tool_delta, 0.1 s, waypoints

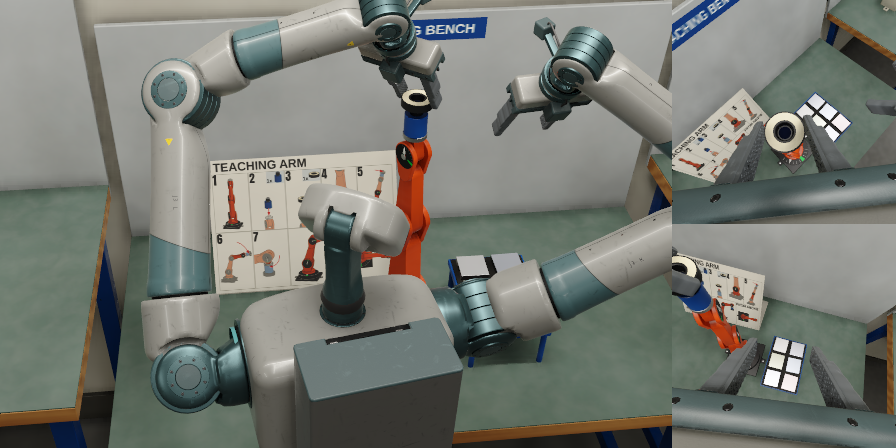R 326 846 1293, -13 81 57, 97 0 23, 77. L 149 819 1342, 29 84 47, 85 0 -52, 56. Base. Camera 2114, 0 64 77, 100 -1 0

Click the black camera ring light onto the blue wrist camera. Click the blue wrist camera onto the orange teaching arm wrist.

R500500500500500500500 L489500517500500499491
